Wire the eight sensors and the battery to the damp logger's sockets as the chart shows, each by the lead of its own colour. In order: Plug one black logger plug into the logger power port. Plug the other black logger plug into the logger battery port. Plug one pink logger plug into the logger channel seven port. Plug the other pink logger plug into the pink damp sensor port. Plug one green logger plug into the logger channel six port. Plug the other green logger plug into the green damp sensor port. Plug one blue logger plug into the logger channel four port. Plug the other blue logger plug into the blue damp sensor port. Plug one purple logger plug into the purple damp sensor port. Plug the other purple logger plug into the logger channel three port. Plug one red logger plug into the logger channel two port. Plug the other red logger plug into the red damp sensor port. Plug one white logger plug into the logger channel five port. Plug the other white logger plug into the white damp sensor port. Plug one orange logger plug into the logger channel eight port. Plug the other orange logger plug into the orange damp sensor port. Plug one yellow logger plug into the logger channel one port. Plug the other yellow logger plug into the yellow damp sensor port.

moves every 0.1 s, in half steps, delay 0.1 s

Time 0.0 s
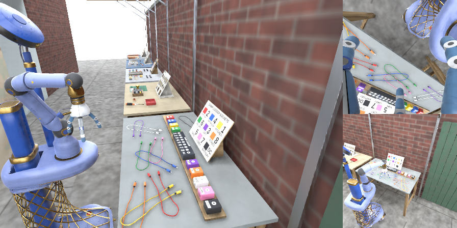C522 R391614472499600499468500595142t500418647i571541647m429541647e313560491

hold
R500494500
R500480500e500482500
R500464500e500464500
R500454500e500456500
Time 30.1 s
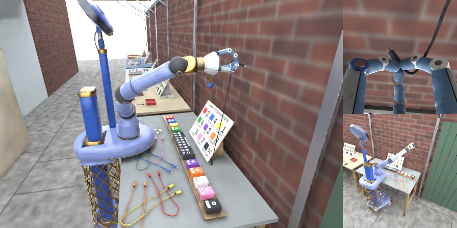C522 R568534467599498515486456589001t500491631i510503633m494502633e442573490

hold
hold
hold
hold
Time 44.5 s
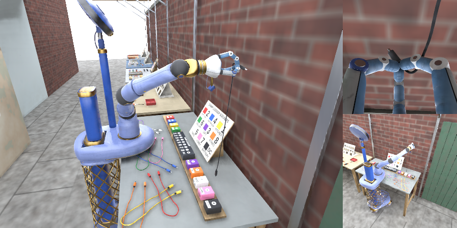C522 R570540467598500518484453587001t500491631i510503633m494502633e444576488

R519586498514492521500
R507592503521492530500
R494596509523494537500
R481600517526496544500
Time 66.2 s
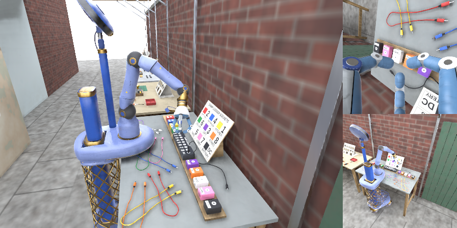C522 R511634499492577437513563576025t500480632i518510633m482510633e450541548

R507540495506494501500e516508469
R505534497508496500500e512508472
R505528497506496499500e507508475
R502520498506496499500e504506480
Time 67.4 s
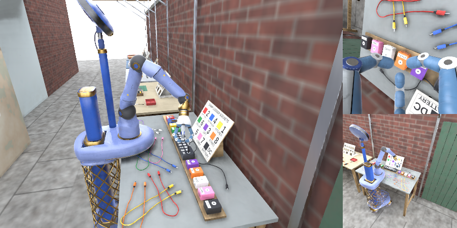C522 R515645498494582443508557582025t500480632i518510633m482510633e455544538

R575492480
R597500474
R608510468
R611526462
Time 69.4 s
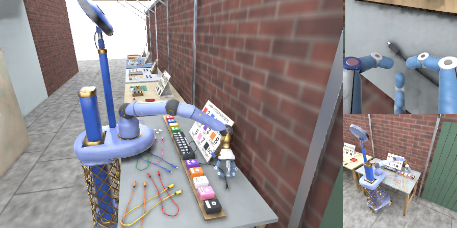C522 R571686472495582443508557582025t500480632i518510633m482510633e501603522

R499514475500496500500
R498522467
R496528467498496500500
R497530473
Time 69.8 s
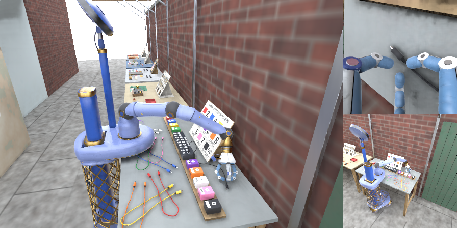C522 R570690466496582443506557582025t500480632i518510633m482510633e501607520

R499524484
R501516494
R500512498t500503500i498499500m503499500
R500514498t500505500i496498500m505498500
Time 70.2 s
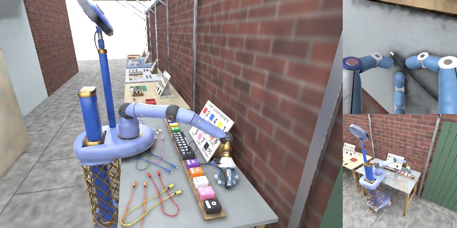C522 R570693464496582443505557582023t500481632i518509632m482509632e501610519

R500514498
Rt500504500i495500500m505499500
R498512498t500499500i495500500m505499500
Ri499503500m505499500
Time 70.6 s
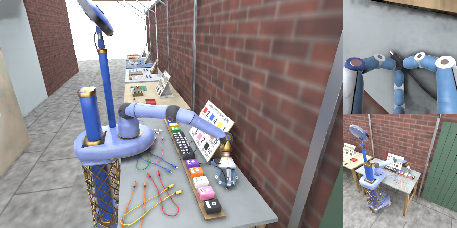C522 R570694464496582443505557582014t500484632i515506632m487506632e501610519

Rm505499500
Rm504499501
Rm504499501
R500506498m501501500
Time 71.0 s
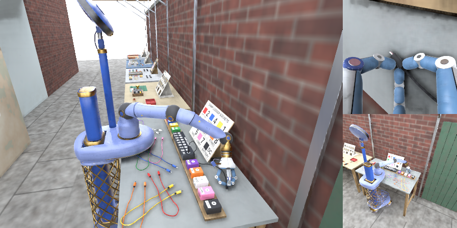C522 R570694464496582443505557582012t500483632i515505631m491504633e501611519

R500502498t500504498i496501499m504499496
R500490498
R500478500i495499498m504498497
R500460500t500503499i495498498m504498497
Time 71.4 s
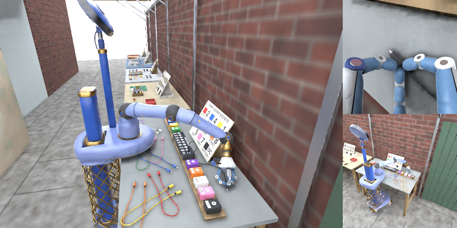C522 R570692464496582443505557582007t500487630i513506631m493503631e501608519

R500450500i495498498m505498497
R500456500t500503499i494498497m506498496
R500466500t500503499i493497497m508497496
R500482502t500503499i493497496m509497495
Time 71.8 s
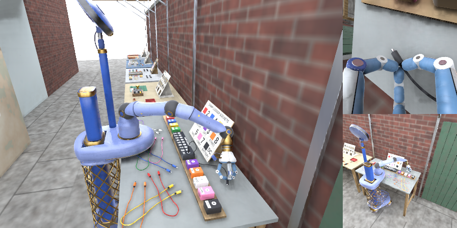C522 R570682464496582442505558582005t500489630i512506631m493502631e499602519

Rt500504498i492496495m510497494
Rt500504498i490496494m511496493
Rt500505498i489496494m511496492
R498498500t500505497i488496493m512496491
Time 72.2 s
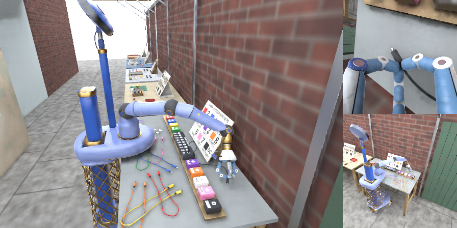C522 R570682464496582443505558582003t500490630i512504631m493501632e499602519

R497488495503502496500t500506496i487495492m513495490e490490488
R492474490504506491500t500507496m514494489e479472480
R483456481510510480500i486495491m515494489
R479442473514516470500i487495492m514494490
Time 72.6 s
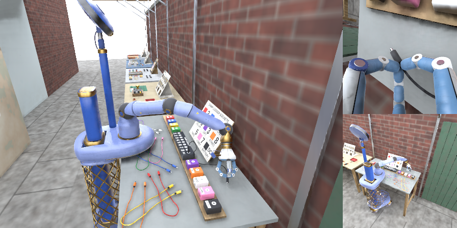C522 R569677462501584446513554583002t500491631i511504632m494501632e495595515

R472436464520522461500t500507495i486494490m515493488
R468436457524524458500i487495491m515494489
R462444452529526455500t500509494i485494489m516493487
R463454448533528455500t500510493i483493487m518492485
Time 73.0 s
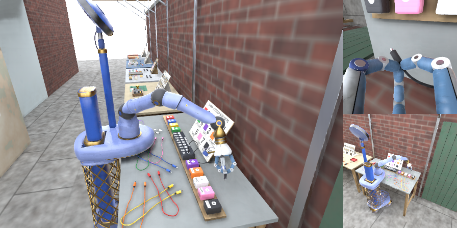C522 R562664454519589458542531585002t500491631i511504632m494501633e479580506

R464466444535528458500t500511492i482492485m519491483
R462478442536528460500m520491483
R460486441540528461500
R462496442542528461500
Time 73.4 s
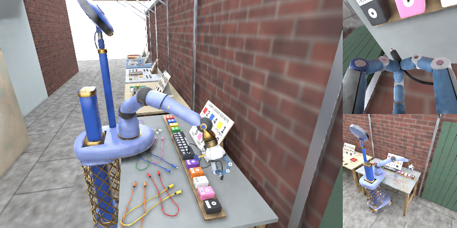C522 R555659443539589476564493577002t500491631i511504632m494502633e462579494

R466506443545526466500t500511492
R469516447547526468500
R471526450546524470500
R474534454544522474500i481492485
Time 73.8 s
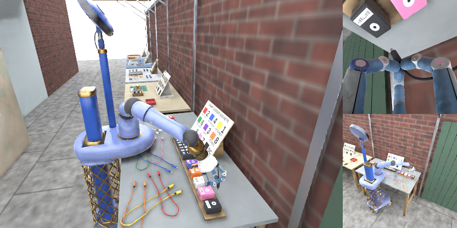C522 R549662432556583496571455554002t500491631i511504632m494502633e450592482

R481542464537518479500
R487542473527512485500
R491532482516506491500t500510493i483493487m518491485
R494522489507504497500t500508495i486494490m516493488
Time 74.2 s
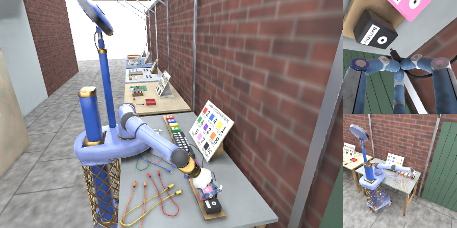C522 R546670426565576507569437536002t500491632i511504633m494502634e448606477

hold
R500502500t500508494
Ri485494489
hold
R500500500
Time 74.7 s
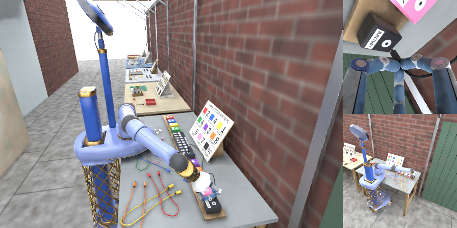C522 R546671425565576507569437535001t500491632i511504633m494502634e448607477

R500502498506500501500
R499506494509500504500
R499510494509500506500
R498512498507500505500
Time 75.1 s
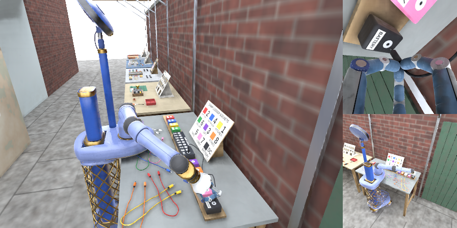C522 R545672424564576510571437532001t500491632i511504633m494502634e451609477

R500510500506500503500
R500512500
R500510500
R500510500t500509493i485494488m517492486
